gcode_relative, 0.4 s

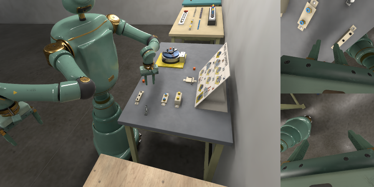R 162 -580 274, 0 0 -100, 0 -100 0, 110. L 393 88 132, -1 0 -100, -81 -58 1, 36. Base. Camera 844 -730 805, -43 65 -63, 87 48 -10

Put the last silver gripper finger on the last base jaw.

T1 G91 G1 X0.2 Y-0.3 Z-0.2
T2 G91 G1 X19.5 Y-97.3 Z-32.7 A-0.1 B0.1 C-11.2 S35.6
